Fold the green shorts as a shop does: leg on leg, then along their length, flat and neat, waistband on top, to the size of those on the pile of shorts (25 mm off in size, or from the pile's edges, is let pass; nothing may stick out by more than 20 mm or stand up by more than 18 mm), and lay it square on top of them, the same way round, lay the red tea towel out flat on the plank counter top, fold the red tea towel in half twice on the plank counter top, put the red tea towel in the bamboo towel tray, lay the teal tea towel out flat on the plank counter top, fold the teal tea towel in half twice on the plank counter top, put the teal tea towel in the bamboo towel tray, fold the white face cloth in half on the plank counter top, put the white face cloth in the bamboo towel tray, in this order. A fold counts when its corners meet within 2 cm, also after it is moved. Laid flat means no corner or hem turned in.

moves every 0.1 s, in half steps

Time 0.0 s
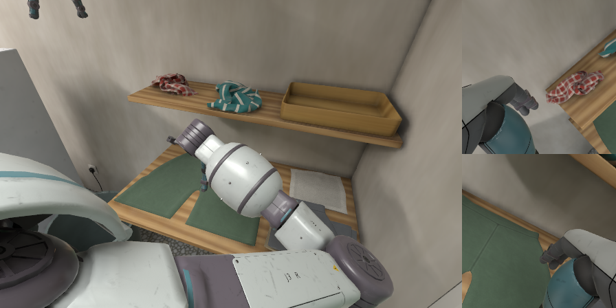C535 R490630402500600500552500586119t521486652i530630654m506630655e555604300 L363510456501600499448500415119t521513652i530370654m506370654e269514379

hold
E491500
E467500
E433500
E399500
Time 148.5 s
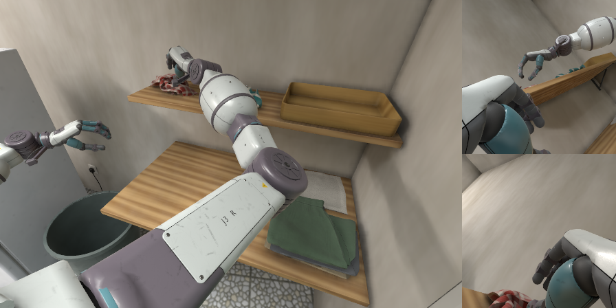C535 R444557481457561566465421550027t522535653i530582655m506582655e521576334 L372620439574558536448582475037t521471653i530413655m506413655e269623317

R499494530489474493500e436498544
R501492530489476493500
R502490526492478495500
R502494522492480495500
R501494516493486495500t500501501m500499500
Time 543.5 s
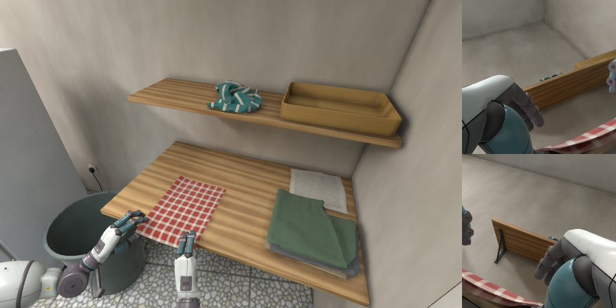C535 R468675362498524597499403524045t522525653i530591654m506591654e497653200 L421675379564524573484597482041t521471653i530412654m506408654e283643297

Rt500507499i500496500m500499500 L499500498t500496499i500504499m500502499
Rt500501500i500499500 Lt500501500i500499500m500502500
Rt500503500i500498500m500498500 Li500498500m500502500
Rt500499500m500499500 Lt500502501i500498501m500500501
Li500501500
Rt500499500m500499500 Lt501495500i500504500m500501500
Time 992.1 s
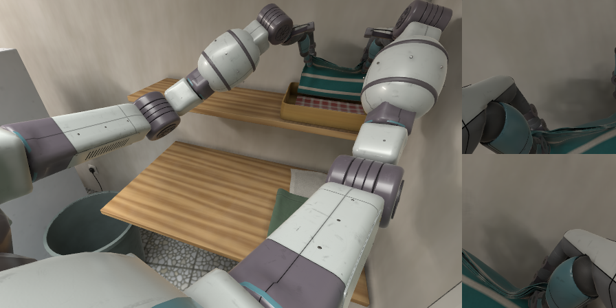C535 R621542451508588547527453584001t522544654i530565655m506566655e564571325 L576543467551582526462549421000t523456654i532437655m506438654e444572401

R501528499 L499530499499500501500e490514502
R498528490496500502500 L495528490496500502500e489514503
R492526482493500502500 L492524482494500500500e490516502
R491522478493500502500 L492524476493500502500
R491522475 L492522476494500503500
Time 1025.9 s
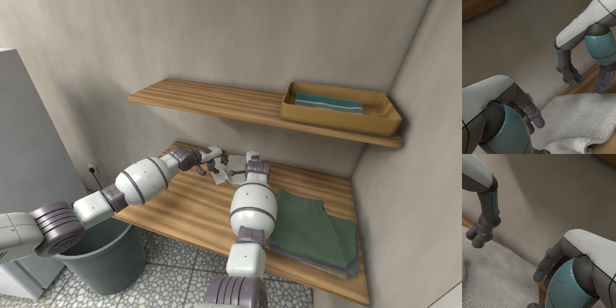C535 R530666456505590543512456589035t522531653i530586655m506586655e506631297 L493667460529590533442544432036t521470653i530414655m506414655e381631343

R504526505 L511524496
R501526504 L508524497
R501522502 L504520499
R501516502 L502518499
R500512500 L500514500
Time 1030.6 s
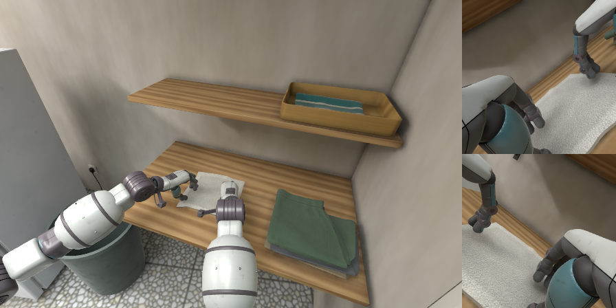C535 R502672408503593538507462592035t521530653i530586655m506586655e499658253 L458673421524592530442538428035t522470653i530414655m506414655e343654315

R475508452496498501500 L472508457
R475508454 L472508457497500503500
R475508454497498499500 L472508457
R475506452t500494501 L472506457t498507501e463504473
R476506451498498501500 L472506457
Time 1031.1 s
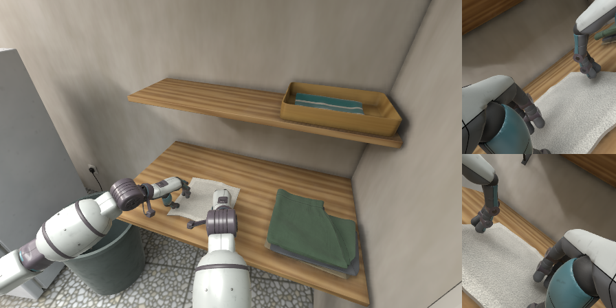C535 R495672396503593536505464593035t522530653i530586655m506586655e497661243 L451673410523593528441536428036t521470653i530414655m506414655e335656307

R476506451498498501500 L472506457
R475508452498498501500t499494500 L472506457499500503500
R475508452498498501500 L472506457t498506501
R475506454498498501500t498494500 L472508457
R475506452497498499500 L474508456
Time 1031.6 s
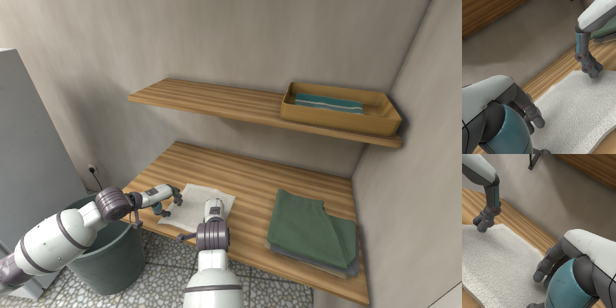C535 R488672384501593536504464593036t522529653i530586655m506586655e495663232 L445673399522593528441536428035t521470653i530414655m506414655e327657299

R475506452497498499500 L474506456498500501500
R475506454 L474506456
R478506457498498501500 L473506461499500503500
R480506462498496501500t498495501 L477506466t499506502
R485506469 L482506472
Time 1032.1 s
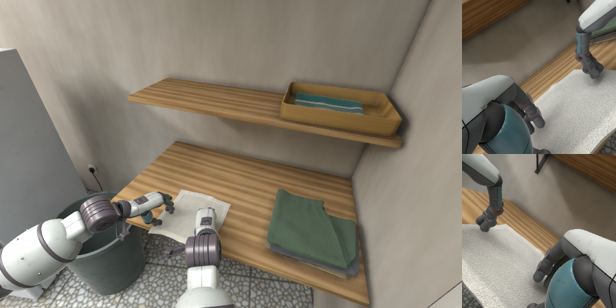C535 R482672373501594535502465594035t522530653i530586655m506586655e493664222 L439673389522594527441535427035t522469654i530414655m506414655e320657291

R490504478 L487508481
R495506487t498495501 L492508490
L496508495t498507500
hold
hold
hold
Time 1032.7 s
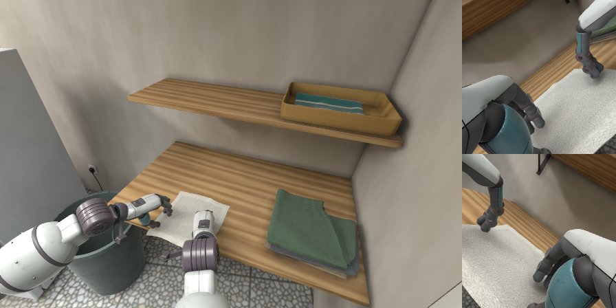C535 R481672371500594534502466594035t521531653i530586655m506586655e492664220 L438673387522594527441535427034t522469653i530414655m506414655e318657288

Lt498508501
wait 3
L497506499t497508500
Rt499494501 L497506497
L496506495
L496506495t498508501
hold
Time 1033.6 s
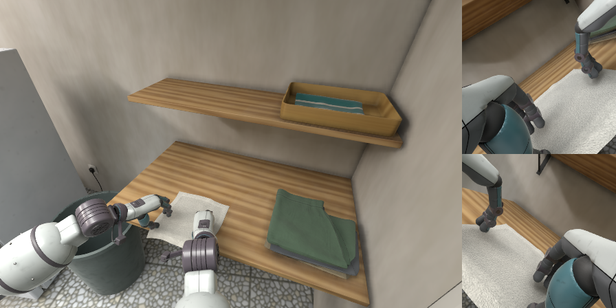C535 R481672371500594534502466594035t521531653i530586655m506586655e493664220 L437673386522594527441535427036t521470653i530414655m506414655e318657288

L497506499t498507501
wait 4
R502494499502500499500t499492501i500501500m500501500 L498496501t498508501i500499500m500499500
R502484499504500499500m500502500 L498486501501502497500t498509501i500498500m500497500
R502476499506500500500t499491500i500502500m500503500 L498476501504500494500t498509501i500498500
R501476497511502502500t499498500i500501500m500501500 L497474497507500491500t500504500i500498500
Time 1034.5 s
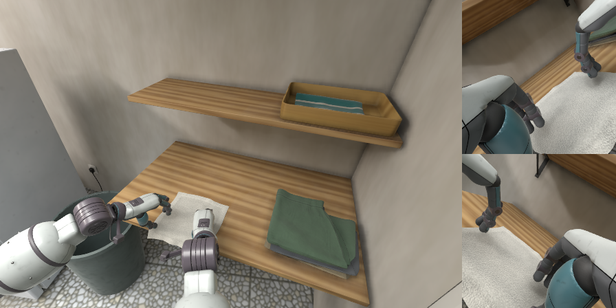C535 R481669371501593537502463593044t521523654i530587655m506587655e493664219 L437671386523593528441537428046t520478654i530412655m506412655e317657288

R500482489520502508500t500502499i500503500m500503500 L495482491510498481500t501498500i500497500m500498500
R499492479526504512500t501504499m500502500 L488492485512496474500t502495499i500498500
R499498468528504513500t501501500i500504500m500503500 L485498476513496470500t501497499i500497500m500497500
R497498463528504513500t501500500i500501500 L481498471513496470500i500499500m500498500
R496500459528504513500t500498500i500503500m500503500 L480502467513494470500t500502500i500497500m500497500
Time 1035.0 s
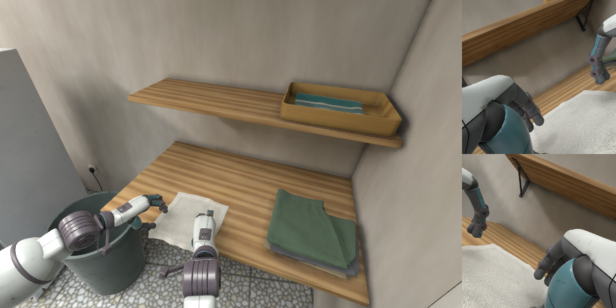C535 R480666366494583555509446583046t521524654i530591655m506591655e488664204 L435667382541583538453555431047t521476653i530409655m506409655e313658272

R496504459530506513500t500499500i500501500m500501500 L481504464515494471500i500499500m500499500
R492506460531504508500t500497500i500504500m500504500 L483508464518496472500t501503500i500497500m500497500
R490510461531502504500t500499500i500501500m500501500 L485510465520498478500t501501500i500499500m500499500
R489518462531502498500t500496500i500504500m500504500 L487518464524500483500t500504500i500496500m500496500
R486528460531502491500t500499500i500500499m500501500 L487526462530500487500t500501500i500499500m500499500
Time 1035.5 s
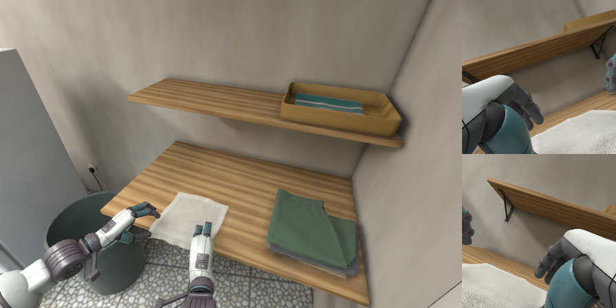C535 R478667357491565575514426566052t521522653i530595655m506595655e481660186 L431668374556565551469574440053t521479653i530406655m506405655e314659248

R485532463530500489500t500496500i500503500m500503500 L487534462532500489500t500504500i500496500m500496500
R487536469530500489500t500499500i500501500m500501500 L490538465532500489500t500501500i500499500m500499500
R492540477530500489500t500496500i500504500m500504500 L494540477530500489500t500504500i500496500m500496500
R492544484530500489500t500499500i500501500m500501500 L497544484530500489500t500501500i500499500m500499500
R495542491530500489500t500496500i500504500m500503500 L497542491530500489500t500504500i500496500m500496500
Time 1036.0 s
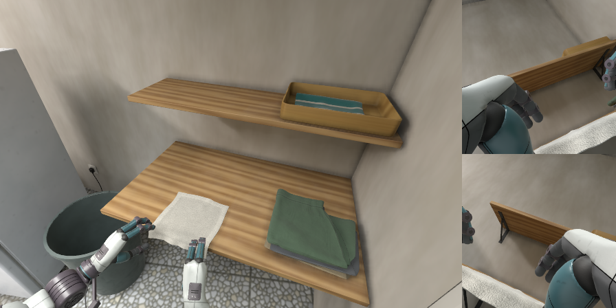C535 R476675350497543590506410543060t521518653i530598655m506599655e477658179 L429676367562542566477590463061t521482653i530401655m506401655e320659234

R496542495530500489500t500496500i500504500m500504500 L497544492530500489500t500504500i500496500
R497534499529498492500 L500536500528500490500i500497500
R499528504525498491500m500502500 L502528506525500491500
R503518509519500493500 L503518509517500494500
R504514511513500495500 L503512509511500496500
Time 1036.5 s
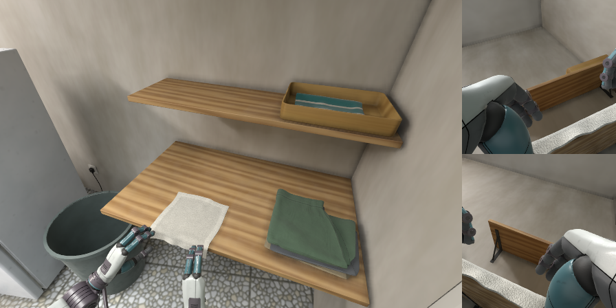C535 R476682351499521598498402521067t521514653i530602655m506602655e477661186 L429683367564521574485598486067t521486653i530398655m506398655e329663237

L502506506506502498500
hold
L500500500500500500500
hold
hold
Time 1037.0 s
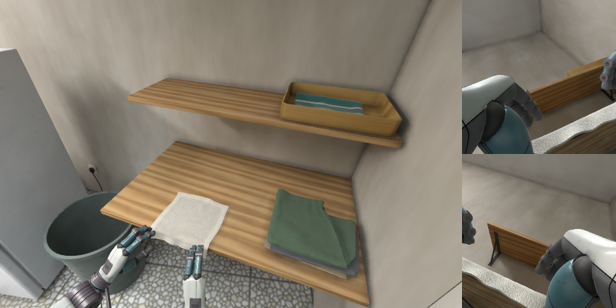C535 R476682351499518598497402518067t521514653i530602655m506602655e477662188 L429684368564518574486598488067t521486653i530398655m506398655e330663239

R502500506 L503500508
R505500513 L505500513
R506500523 L506500523
R508502529 L507502527
R510500535 L510500535
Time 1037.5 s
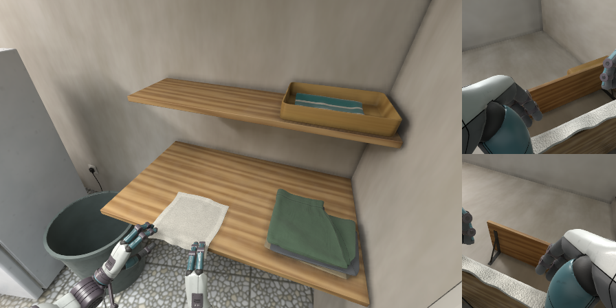C535 R477682356499518598497402518067t521514653i530602655m506602655e478663192 L431684372564518574486598488067t521486653i530398655m506398655e332664242

R511500537 L511500537e519508529
R511496537 L509496537
R509494531 L507492532
R503480516 L503482516
R497470499t501502500i500498500m500498500 L499470498t500498500i500502500m500502500
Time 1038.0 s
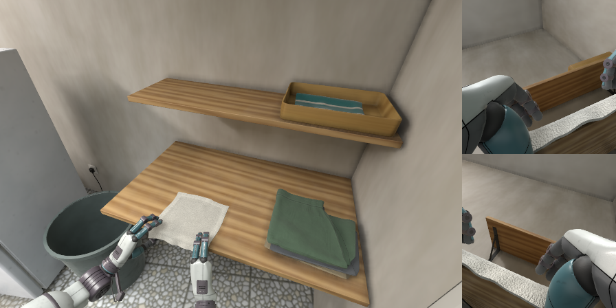C535 R480681364499518598497402518067t521514653i530602655m506602655e480664199 L433682380564518574486598488067t521486653i530398655m506398655e335665249

R495474485t501503500m500499500 L495474485t501496500
R495484480t501508500i500495500m500497500 L493484481t501492500i500504500m500503500
R497492484t500500499i500498500m500497500 L495492485t500499500i500502500m500503500
R497492492t500502500i500498500 L497492491500500500500t500497500i500502500
R498494494498500501500t500506499i500495499m500497499 L498492494498500501500t500494499i500504499m500503499
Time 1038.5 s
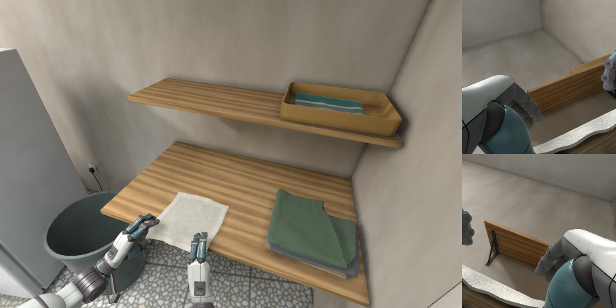C535 R478676360499518598497402518060t522518653i530598655m506599655e479663194 L432678376564518574486598488059t522482653i530402655m506402655e332664245

R499494496m500497499 L499492496t500493499i500505499m500503499
R501492496498500501500t500501500i500498500m500497500 L499492496498500501500t500501500i500501500m500502500
R501492497498500501500t500501501i500497501m500496501 L499494498498500501500t500502500i500502500m500504500
R502492499t499502501i500497501m500496501 L499494498498500501500i500504500m500504500
R500496500498500501500t500504500i500496500m500495500 L500494500498500501500i500504500m500505500
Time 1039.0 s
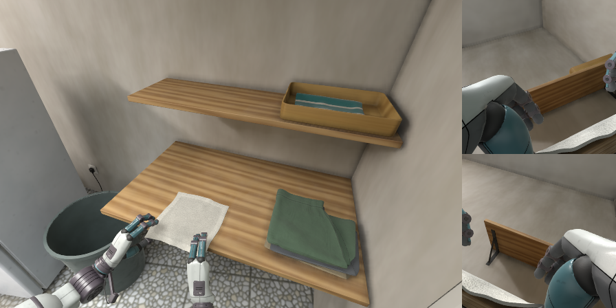C535 R478674359499520598498402520049t522524653i530592655m506593655e479663193 L431676376564520574485598486052t522480653i530407654m506407654e331664243

R500496500t500502500i500498500m500498500 L498494501i500504500m500504500
R500496500498500501500t501509499i500494499m500496499 Lt500496500i500501500m500501500
Rt500502500i500498500m500498500 Lt500488499i500505499m500502499
Rt500506499i500496499m500497499 Lt500498500i500501500m500501500
Rt499497500i500502500m500499500 Lt500498501
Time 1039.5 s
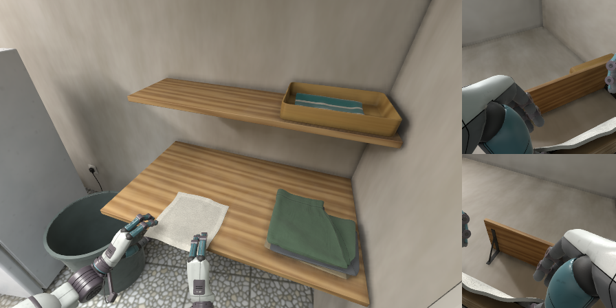C535 R478674359499521598498402521037t522530653i530587654m506589654e479662192 L431675376564521574485598486041t522473652i530412654m506411654e330664243

Rm500501500 Lt500497500i500501500
Ri500502501m500501501 Lt501487498i500507499m500503499
Lt500499500i500500501m500500501
Lm500499501
Li500496501
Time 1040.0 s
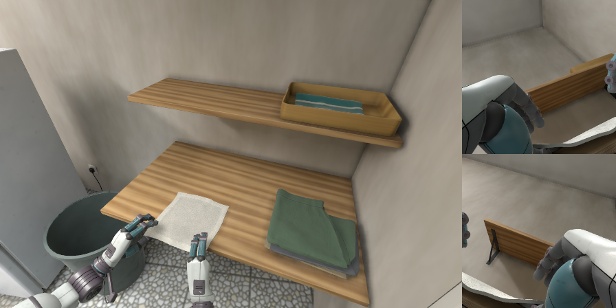C535 R478674359499521598498402521041t521527653i530589655m506589655e479662192 L431675376564521574485598486037t522470653i530413655m506412655e330664243

hold
hold
R499502498t500502501i500498500m500497500 L500502500498500501500t500499500i500501500m500501500
R499504498t500503500i500497499m500498499 Lt500496499i500504499m500502499
R499506498t501509499i500493499m500496499 L499504498t500498500i500502500m500502500
R500504500498500501500t500503500i500497500m500497500 L499506498t500496500i500505500m500505500
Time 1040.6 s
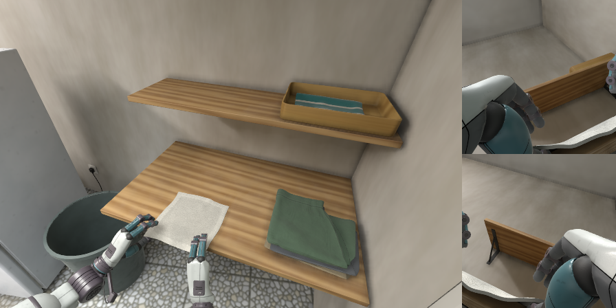C535 R478674359499521598498402521037t521529653i530586654m506587654e479662192 L431675376564521574485598485036t522470653i530414654m506413654e330664243

R502504499t500503500i500497500m500496500 L499506498498500501500i500504500
R502504499t499502500i500497500m500495500 L500504500i500505500m500505500
R501506497t500504500i500496500m500495500 L500504500t500497500i500505500m500505500
R499506498498500501500i500496500m500495500 L498504501t500497500i500505500m500505500
Rt500504500i500496500m500495500 L497504499498500501500t500497500i500504500m500505500
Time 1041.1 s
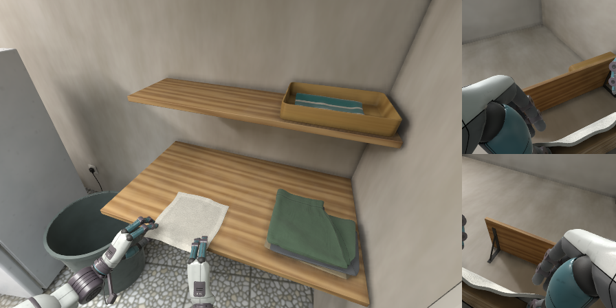C535 R479675359499522598499402522024t522536653i530580654m506580654e479662192 L431677376564522574485597484025t522466653i530421655m506420655e330664243

R500504500t500504500i500496500m500495500 L497506499t500497500i500504500m500505500
R499504498t500504500i500496500m500496500 Lt500496500i500504500m500504500
R499506498498500501500t500504500i500496500m500496500 L500504500t500495500i500505500m500504500
R500506500t500504500i500496500m500496500 L500504500498500501500i500504500m500504500
R502504499t499504500i500496500m500496500 L500506500t499496500i500504500m500505500
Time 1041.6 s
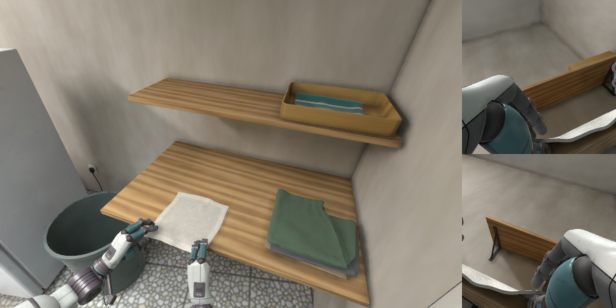C535 R478677359499524597499403524010t522542653i530573654m506572655e479662191 L431678375564523573484597483012t522460653i530428655m506428655e330663243

R501504497t499504500i500496500m500495500 L499504498t499496500i500506500m500506500
R499506498498500501500t500504500i500496500m500495500 L499504498t500496500i500506500m500506500
Rt500504500i500495500m500495500 Lt500496500i500506499m500506499
Rt500505500i500495500m500495500 Lt500496500i500506499m500506499
Rt500506500i500495500m500494500 Lt500495500i500506499
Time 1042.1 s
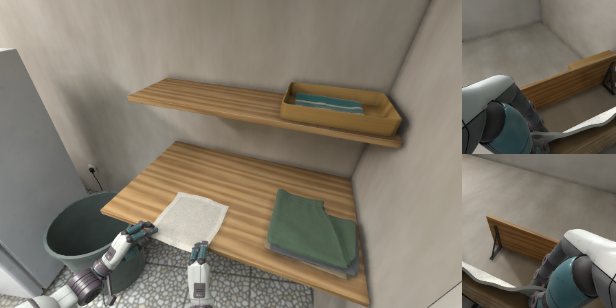C535 R478678358499524597499403524001t521545654i530567655m506567656e479662191 L430679375564524573484597482001t521456654i530435655m506436655e329663243

Rt500503499i500494499m500497499 Lt500494500
Rt501508498i500496499m500496498 Lt501491498i500506498
Rt501516496i500492497m500493497 Lt501483495i499511496m501507497
Rt502522493i499488495m501491496 Lt502478492i499515494m501509496
Rt502524492i499486495m501490496
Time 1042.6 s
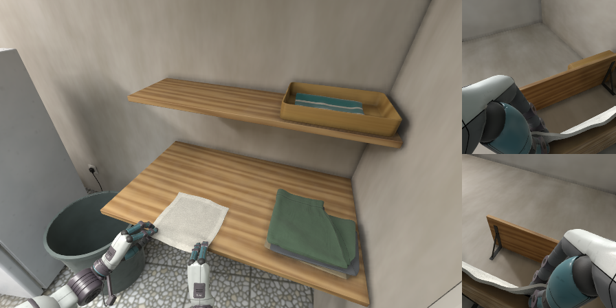C535 R478678358499524597499403524000t521546655i530565655m505565656e479662191 L430679375564524573484597482000t521455654i530436655m506437655e329663243

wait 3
Rt502524492 L501502502
hold
hold
Ri499486494
Rm501491495
hold
hold
R502492499 L500492500498500501500
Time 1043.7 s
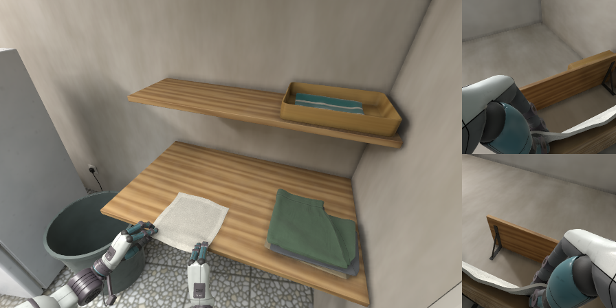C535 R478678358499524597499403524000t521547655i529566655m505564656e479662191 L430679375564524573484597483000t522455654i531436655m506437655e330663243

R502480499498500501500 L500482500496500501500
R500466500496500501500 L500468500494500502500
R501456502492500503500m501491496 L500456500494500500500
R501446504489500504500 L501446502490500501500
R502442506487500505500 L502442506487500505500
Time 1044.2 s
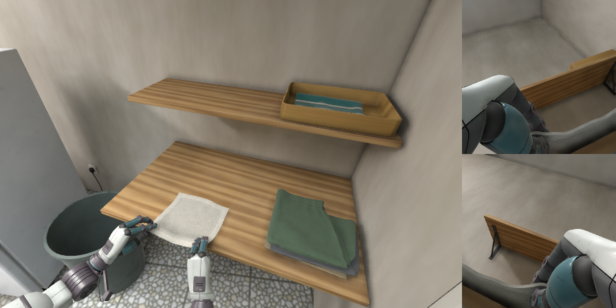C535 R479669359498530596501404530000t521547655i529566655m505563655e480661188 L430670375564529572483596477000t522455654i531436655m506439655e326662242

R503440509485500505500 L503438509485500505500
R505440513485500505500 L504438511483500506500
R505438515485500505500 L505438515483500506500
R507438514483500506500 L505438515483500506500
R508438516481500507500 L505438515483498506500
